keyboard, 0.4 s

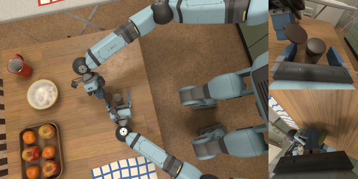R -164 837 151, 37 71 -60, 2 64 77, 0. L -91 863 145, -20 21 96, 98 0 20, 90. Camera 920, -1 98 21, 100 1 0

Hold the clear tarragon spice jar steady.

L> x62
